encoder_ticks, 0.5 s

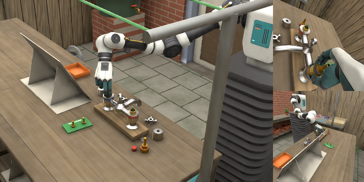R joints 48 34 58 56 -90 -58, 569 -441 120, 0 0 -100, 71 71 0, 29, tips 16 24 124, 24 70 125, 6 68 125, -10 43 56, -22 42 51. Torso joints 400. Base. Camera 1471 617 949, -62 -60 -51, -71 71 2
2591,2434,2706,2685,1023,1389,29,16,24,124,24,70,125,6,68,125,-10,43,56,-22,42,51,400,0,0,2048

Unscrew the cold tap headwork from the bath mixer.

2549,2441,2774,2674,1051,1485,41,15,19,124,24,74,125,6,74,126,-10,42,56,-21,41,52,400,0,0,2048
